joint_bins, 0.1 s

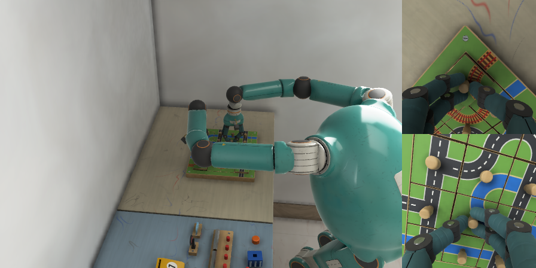R joints 112 22 -70 61 82 -89 5, 578 57 33, 0 2 -100, 54 84 2, 1, tips 0 -9 146, 12 10 147, -12 10 147. L joints 96 63 -61 84 -94 98 33, 564 265 42, -11 7 -99, 98 -16 -12, 2, tips 0 8 145, 12 -13 147, -12 -8 147. Torso joints 355. Base. Camera -578 1251 1199, 62 -54 -56, -67 -74 -2

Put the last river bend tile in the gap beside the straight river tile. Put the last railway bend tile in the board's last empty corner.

128 128 128 128 128 128 128 0 128 128 128 128 128 128 128 128 128 127 128 128 128 128 127 128 1 128 128 128 128 128 128 128 128 128 128 128 128 128
